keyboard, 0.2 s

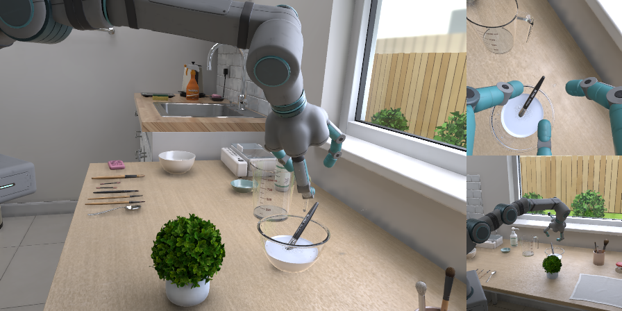R 167 208 700, 37 78 50, 75 7 -66, 70, tips 0 -44 177, 39 23 177, -39 22 177. Camera 1161, 1 25 97, 100 -5 0

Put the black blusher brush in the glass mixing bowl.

> r18
